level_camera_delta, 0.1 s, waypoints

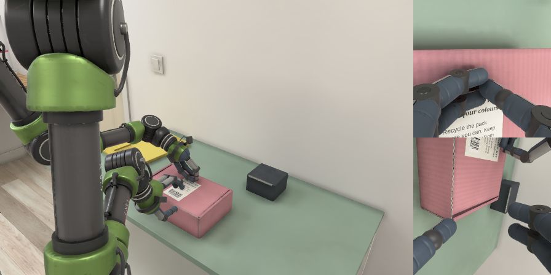R -79 583 767, 51 53 68, 14 -83 54, 50, tips 0 -34 145, 12 33 146, -12 33 147. L -31 650 976, 51 86 -3, 65 -40 -65, 0, tips 0 6 144, 12 -3 146, -12 -3 144. Base. Camera 1553, 1 45 89, 100 -2 0

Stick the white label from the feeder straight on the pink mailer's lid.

R499500500501501501501t500500500i500499500m500499500 L482501509501502499501t500499500i500500500m500496502 B501501500
